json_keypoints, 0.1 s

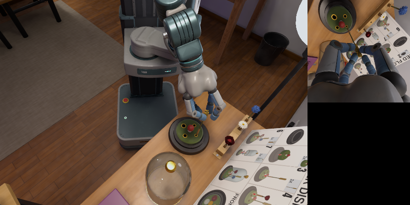R 499 161 211, 38 33 -86, 64 57 51, 34, tips 0 -27 157, 15 0 157, 0 26 157, -14 0 156. Base. Camera 790 -22 714, -56 5 -83, 7 100 1
{"arm": {"points": [453.6, 121.0, 314.1, 482.0, 145.4, 196.9, 516.9, 176.4, 224.3], "thumb": [0.0, -26.6, 157.2], "index": [15.2, 0.0, 156.9], "middle": [0.0, 26.5, 157.5], "ring": [-14.2, 0.0, 156.4]}, "base": [0.0, 0.0, 0.000]}

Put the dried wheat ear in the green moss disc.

{"arm": {"points": [453.9, 120.9, 310.8, 482.1, 144.8, 193.4, 517.3, 176.1, 220.9], "index": [10.1, 0.0, 154.7], "middle": [0.0, 26.6, 157.4], "ring": [-9.3, 0.0, 154.3]}, "base": [0.1, 0.0, 0.000]}
